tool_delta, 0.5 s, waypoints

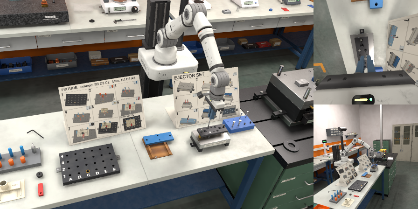R 355 970 1137, 1 100 0, -33 0 94, 8. Base. Camera 1150, 5 63 78, 100 -8 0

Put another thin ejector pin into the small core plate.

R500500510500500500492 B500500500
